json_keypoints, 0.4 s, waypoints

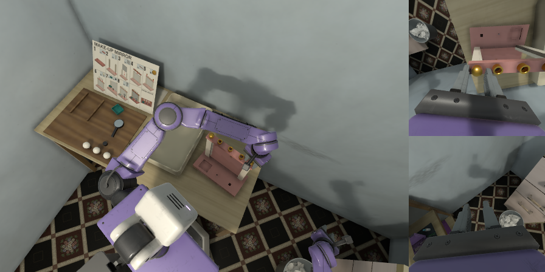R 553 -440 925, 70 -12 -71, -17 -98 -1, 30. L 515 -19 1047, 0 0 -100, 11 99 0, 35. Base. Camera 116 -76 1935, 34 28 -89, 70 -71 4
{"right": {"points": [469.6, -426.0, 1010.1, 557.4, -415.8, 925.3, 548.8, -464.5, 925.0]}, "left": {"points": [514.1, -19.1, 1167.4, 517.5, 8.1, 1047.4, 511.6, -46.6, 1047.5]}, "base": [0.0, 0.0, 0.000]}

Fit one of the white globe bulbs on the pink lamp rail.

{"right": {"points": [469.5, -425.8, 1010.3, 557.3, -415.6, 925.4, 548.7, -464.4, 925.2]}, "left": {"points": [511.6, 10.1, 1208.9, 513.1, 26.1, 1086.8, 525.4, -27.3, 1092.4]}}
